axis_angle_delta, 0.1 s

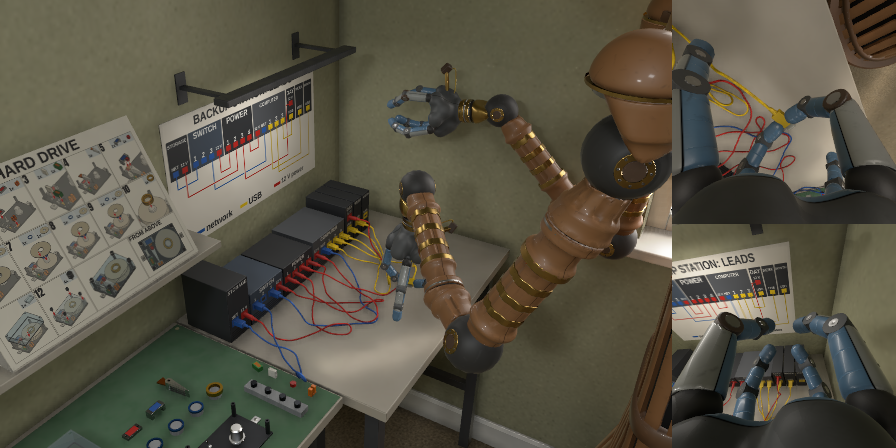R 726 -320 411, 98 5 -17, -10 -61 -79, 42, tips 0 -31 179, 31 0 179, 0 31 179, -31 0 179. L 537 -48 73, 3 -6 -100, -98 -19 -2, 10, tips 0 15 161, 120 0 175, 0 -15 161, -128 0 170. Base. Camera -12 1209 1011, 45 -74 -49, -85 -52 0

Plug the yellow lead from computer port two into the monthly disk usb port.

right position: -0.7 2.1 -2.3; rotation: 0.91 0.32 0.27 7.4; thumb: 0.0 0.0 0.0; index: 0.0 0.0 0.0; middle: 0.0 0.0 0.0; ring: 0.0 0.0 0.0
left position: 1.0 0.5 0.6; rotation: -0.03 -0.22 -0.97 12.4; gripper: 0.0; thumb: 0.0 -1.2 -0.9; index: -0.4 0.0 0.2; middle: 0.0 2.0 -1.6; ring: 0.8 0.0 0.4
base: 0.0 0.0 0.0
